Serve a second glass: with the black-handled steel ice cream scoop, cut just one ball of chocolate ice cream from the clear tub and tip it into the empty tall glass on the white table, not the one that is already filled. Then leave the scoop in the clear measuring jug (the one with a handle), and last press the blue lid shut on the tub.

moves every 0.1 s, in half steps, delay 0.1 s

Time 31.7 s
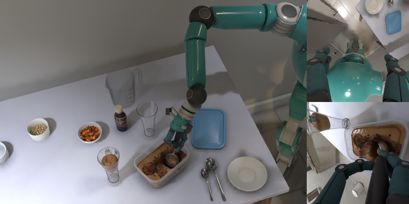C553 R490890491452577458558564550015t500525616i512557646m488557646e525817585 L620806520500600502412500547126t500575645i512426647m488426647e685771490

R549500537500502500500
R545494533
R520472516506500494500
R492448492510500488500
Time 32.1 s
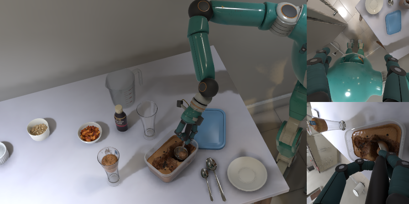C553 R499888499450576458558565548016t500524616i512557646m488557646e525816593 L620806520500600502412500547126t500575645i512426647m488426647e685771490

R473438475512498486500e507474474
R463444463516494484500
R457468451520488482500
R455496443520482482500
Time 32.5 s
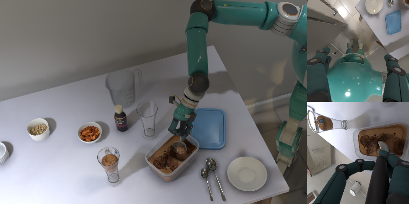C553 R493876493460585465563553556016t500525616i512558645m488558646e526812588 L620806520500600502412500547126t500575645i512426647m488426647e685771490

R455510445518482486500
R459508449516484488500
R471506465512488490500
R486502484506494496500
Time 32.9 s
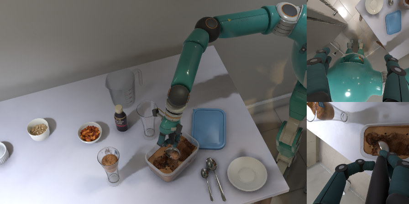C553 R485878481475593472561537570016t500525616i512558645m488558646e529816568 L620806520500600502412500547126t500575645i512426647m488426647e685771490

hold
R498500502
hold
R498510498498502504500
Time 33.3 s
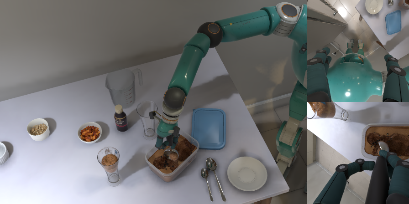C553 R484878480476593473560536571016t500525616i512558645m488558646e531818563 L620806520500600502412500547126t500575645i512426647m488426647e685771490

R498526492494506506500
R498532490494506508500
R496528492496504506500
R496522492
